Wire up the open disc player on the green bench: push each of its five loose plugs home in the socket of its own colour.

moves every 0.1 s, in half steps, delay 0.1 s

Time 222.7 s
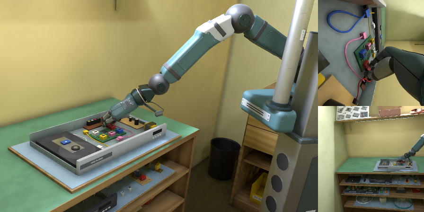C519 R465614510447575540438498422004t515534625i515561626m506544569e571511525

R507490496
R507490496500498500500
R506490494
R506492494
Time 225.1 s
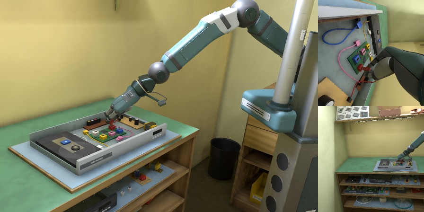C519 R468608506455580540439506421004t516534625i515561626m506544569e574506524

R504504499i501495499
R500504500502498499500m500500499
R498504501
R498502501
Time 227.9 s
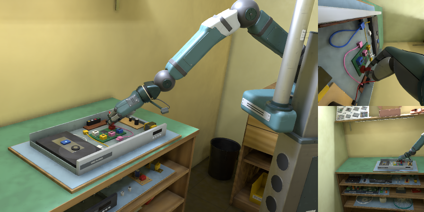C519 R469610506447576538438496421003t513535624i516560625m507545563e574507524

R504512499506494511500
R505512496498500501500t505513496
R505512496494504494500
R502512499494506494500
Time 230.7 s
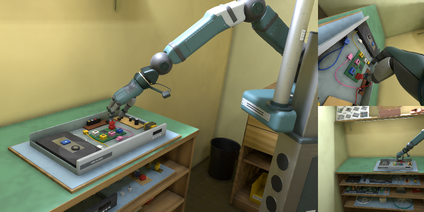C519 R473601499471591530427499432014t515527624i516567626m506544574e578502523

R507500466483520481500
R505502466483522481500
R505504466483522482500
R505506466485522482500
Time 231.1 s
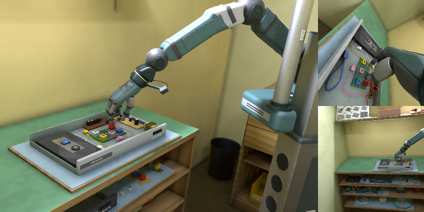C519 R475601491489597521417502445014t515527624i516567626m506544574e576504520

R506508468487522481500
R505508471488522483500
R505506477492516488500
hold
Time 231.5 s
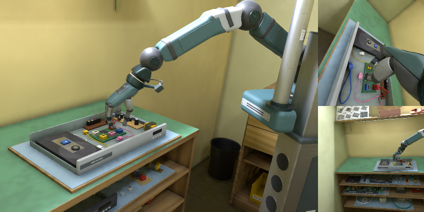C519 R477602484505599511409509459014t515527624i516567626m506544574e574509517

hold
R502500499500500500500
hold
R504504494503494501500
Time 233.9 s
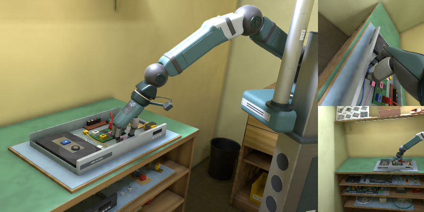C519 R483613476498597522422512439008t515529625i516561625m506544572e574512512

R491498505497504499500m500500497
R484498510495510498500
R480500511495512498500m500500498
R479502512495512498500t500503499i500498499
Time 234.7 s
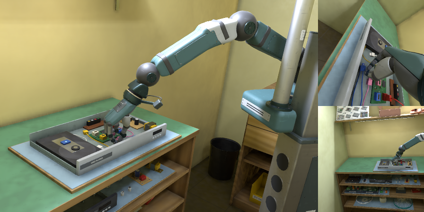C519 R476614479504598517415512450000t516537623i516555624m506544568e571517514

R500498500500500500500t500501501i500499501m500499506
hold
Rt499502501i500499501
Rt499503500i500497500
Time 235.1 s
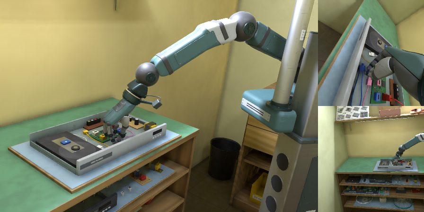C519 R476614479504598517414512450000t516537624i516554625m506543573e571517514

Rt499504500i500497500
Rt500504500
Rt500501500
Rt501506498i501494498m500500498
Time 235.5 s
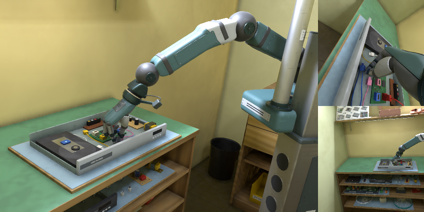C519 R476614479504598517414512450000t515540625i516553626m506543574e571517514

Rt501505498m500500497
Rm500500497
Rm500500497
Rm500500497
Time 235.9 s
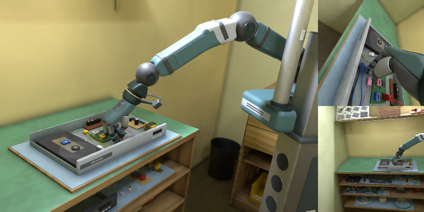C519 R476614479504598517414512450000t515540624i517551625m506543571e571517514

R500494500498502501500t501504499i501496499
R500480500496506499500t500498499i500503500m500500501
R503470501491514499500t500490500i499511500m500500504
R503478503487522498500t500486500i498516500m500500505
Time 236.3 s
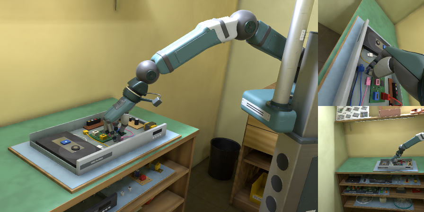C519 R476611479505599515413511453000t515539624i517552626m506543570e571516514

R503490501483528499500
R503498501480532498500i499508500
R503498503478532499500t500498500
R503500503478532499500
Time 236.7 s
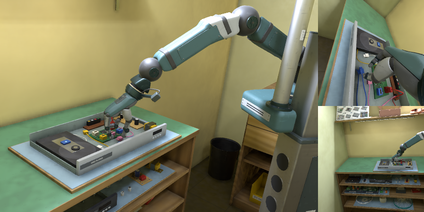C519 R477609479507600500404507472014t515527624i515567625m506543574e573512515

R503500503480530498500
R503500503480530498500
R505500502478530499500
R505500502478530499500
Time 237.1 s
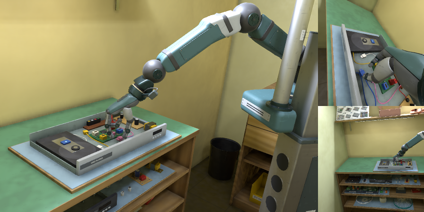C519 R477609479507598482400506494014t515527624i515567625m506543574e574510517

R505500502478530499500
R505502502478530499500
R505502502478530499500
R505502502478528499500
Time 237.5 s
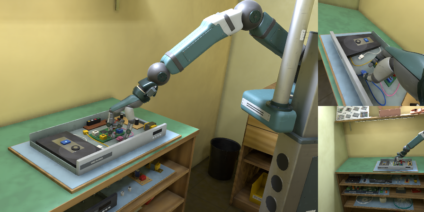C519 R478610479502594465402507516014t515527624i515567625m506543574e575508517

R505504502477528500500
R505512502478526499500
R505518502482520502500
R499520503489512504500
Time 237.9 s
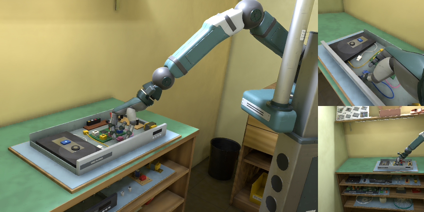C519 R479611479494587451407512534014t515527624i515567625m506543574e575507518

R495516504497504503500
R491510505500500506500
R489504506499500511500
R492506507496500514500
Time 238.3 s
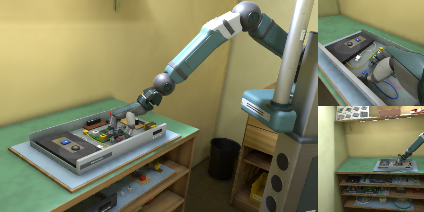C519 R477614479488584448407510536014t515526624i515567625m506543574e574509518

R494508506497500516500
R497506503497500510500
hold
hold
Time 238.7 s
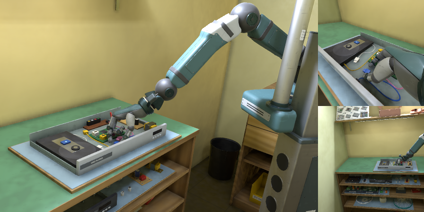C519 R476615480481582446407503537014t515526624i515567625m506543574e573510518

hold
R503500501493506504500t500501500i500498500
R506500504484510510500t500505499i500495499m500500498
R510502505482512510500t500502500i500498500m499500500
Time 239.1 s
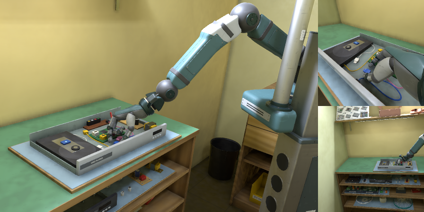C519 R476615480478579443408502539013t515527624i515566625m506543574e573510518

R508504504482512510500t500505499i500496499m500500498
Rt500500501i500499500m500500501
R503502501496502501500t500499500i500501500m500500501
R502500499t500498501
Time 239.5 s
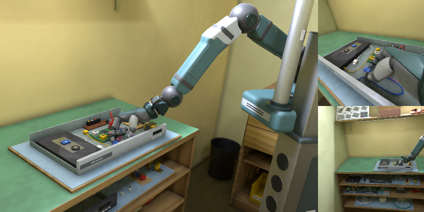C519 R477615481470572438410501545008t515530624i515563625m506543573e573511518

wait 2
Rt500499500
Rt500505500i500496500
hold
Rt500505500
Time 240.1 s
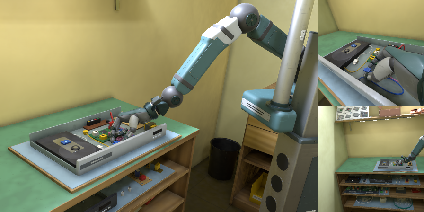C519 R477615480470572437411501545010t515530624i516565625m506543574e573511518

Rt500505500i500496500
Rt500502499i500499499
Rt500505498i501495498m500500498
R501498502t500505498i501495498m500500497
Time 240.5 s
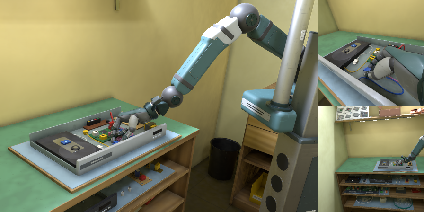C519 R477615480470572437411501545004t516534625i515562626m506543574e573511518

R501484502t500504499i500497500
R499466504m500500497
R499460511509496501500m500500497
R499462517520488502500
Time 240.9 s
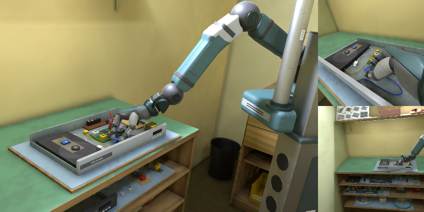C519 R477612481470572438411501545003t515534624i515562625m506543571e574508519

R499474515526484502500
R498484511528480503500
R499492509528480503500
R499494509528478503500
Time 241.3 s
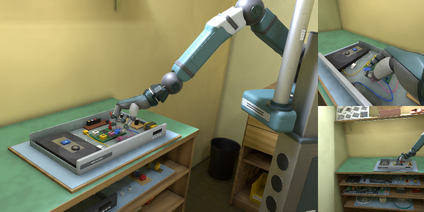C519 R477606484475582448406492534004t515534624i515562626m506544569e577504521

R499494509528478503500
R499494509528478503500
R499496509528478503500
R499498509528478503500
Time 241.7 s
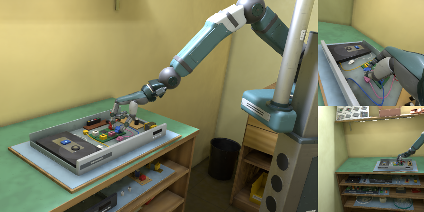C519 R477605487480591463402484515004t515534624i515562626m506544569e577502522

R500496506528476501500
R500496506528476501500
R500498506526476502500
R499498509526476502500
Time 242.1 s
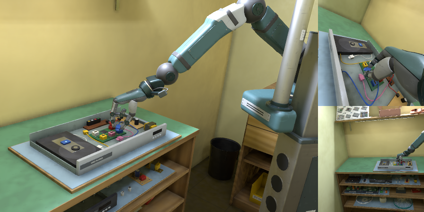C519 R477605489483597481402482494004t515534624i515562626m506544569e578502522

R501498508526476502500
R500498506526476502500
R500498506526474502500
R501498508526474502500
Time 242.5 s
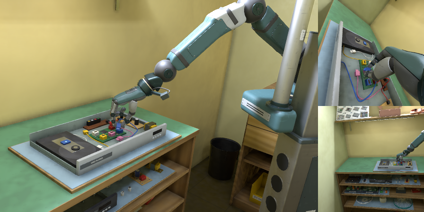C519 R476605492483599497405483473004t515534624i515562626m506544569e578502522

R501498508526474502500
R501500508526474502500
R501502508524474502500
R501502508524476502500
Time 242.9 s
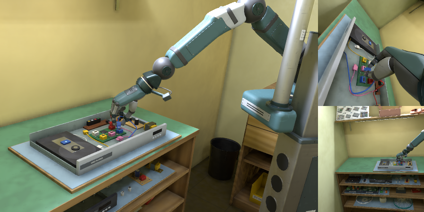C519 R476605494481597514413490452004t515534624i515562626m506544569e578502522

R501502510524474502500
R501504510526474502500
R501506510525474500500t501502499i501496498m500500499
R501506510523474500500
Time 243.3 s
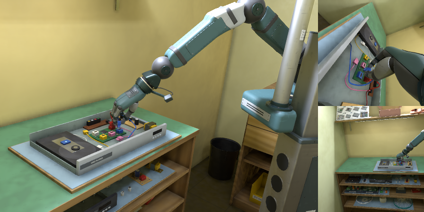C519 R476605497475593528425499434004t515534624i515562626m506544569e577502522

R504506511523474500500
R504506511522476501500
R501504508513484502500
hold
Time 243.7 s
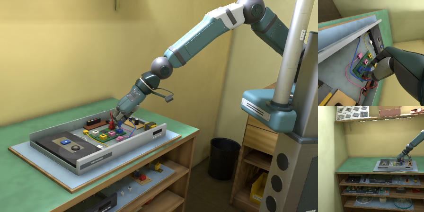C519 R476606499467587538439511422004t516533624i516561625m506544568e577503522

hold
hold
R506504500495506498500t500505499
R510508503492510496500
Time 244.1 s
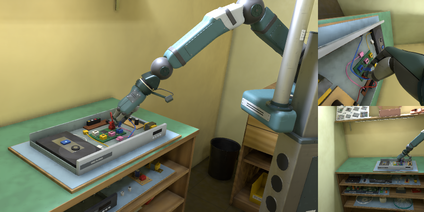C519 R476607500466586539440513421004t516533624i516561625m506544568e577503522

R507506502495508498500m500500499
R503504501
R498504501
R496502501
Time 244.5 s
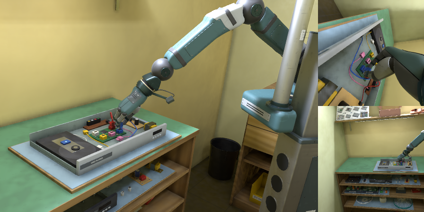C519 R478608500470588538437511423004t516534624i516561625m506544567e577503522

R496500501
R496500499
hold
R499502498
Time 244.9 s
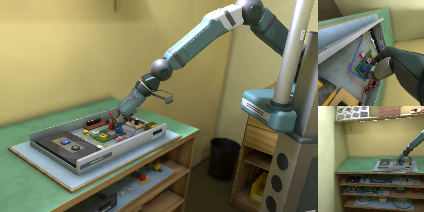C519 R477609500470588538437511423004t516534624i516561625m506544567e576504522

hold
R502502499
R504504499498500501500
R505504496498502501500
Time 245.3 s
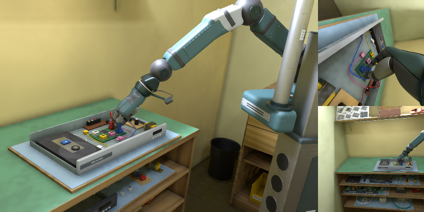C519 R477609500470588538437511423003t515534624i516561625m506544567e576504522

R507504496496502501500
R505504496i500495499
Rt501506499i501494499m500501499
R502502499t501505499i501495499m500501498
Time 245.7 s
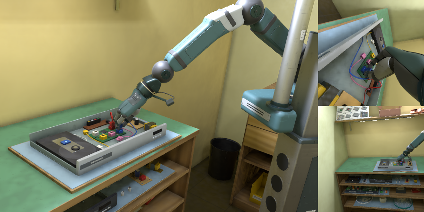C519 R478610499469588536436509424003t515534624i516561625m506544567e576504522

Rt501506499i501494499
Rt501507498i501493498m500500498
Rt501510497i501490497m500500498
R498500501499500503500t502513496i502487496
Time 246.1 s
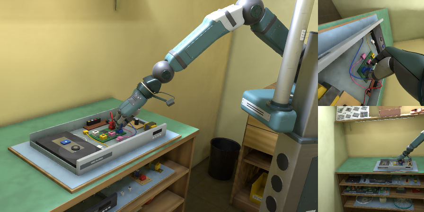C519 R478610499469588536436509424003t515535624i516561625m506545565e576504522

R498498501t502514496i502486496
R498498501499500503500m500500499
R497500499499500504500t501509497i501491497
R497502499500498506500t501506498i501494498
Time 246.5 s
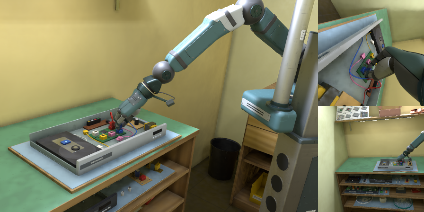C519 R478610499468588536435508424002t515535624i516560625m506545564e576504522

R498502501501496510500t501507498i501493498
R501502502500498506500t501510498i501492498
R501504502499502503500t501511497i501490497
R498504501498502501500t501513496i501489496
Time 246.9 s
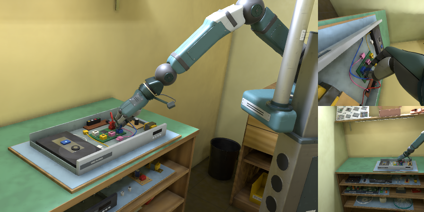C519 R477610499463586536436504423003t515534624i516560625m506545563e577503522

Rt502514496i502487496
Rt502515495i502486495
hold
Rt502516495i502485495
R501504502498500505500
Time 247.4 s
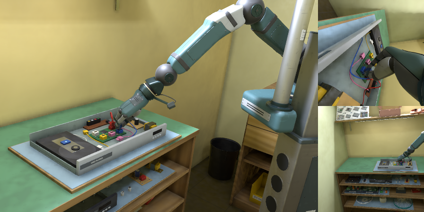C519 R477610499463586535436503424002t514535624i516560625m506545563e577503522

R503504501496502508500
R503506501495504504500
R501506502494506500500
R499508503494506500500
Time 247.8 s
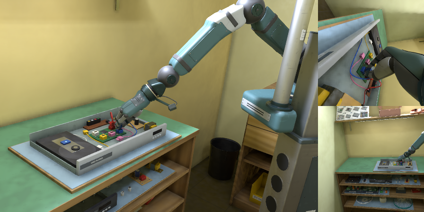C519 R478610499461586533434499425002t514535624i515560625m506545563e577503522

R497508503494506502500
R499510503499500504500
R499512503503494509500
R501512502503498508500
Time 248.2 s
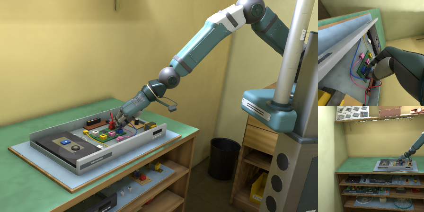C519 R478610500459585532433495426002t514535624i515560625m506545563e577503522

R500512500497502503500
R498512501
hold
hold
